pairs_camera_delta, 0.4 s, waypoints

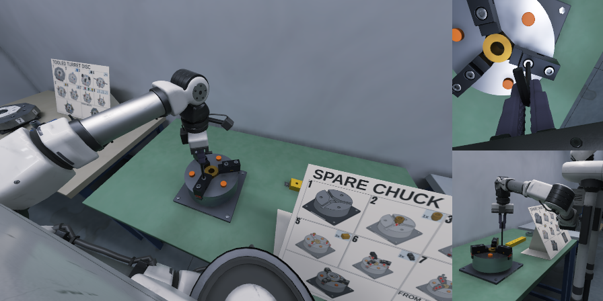R -79 23 485, 0 72 70, 20 68 -70, 8. Base. Camera 614, 0 -72 -70

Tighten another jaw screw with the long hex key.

position x=+0 y=+3 z=+3 rotation rx=+0.0 ry=+0.1 rz=+0.0 grip=-8 | base forward=+0 left=+0 turn_left=+0.0
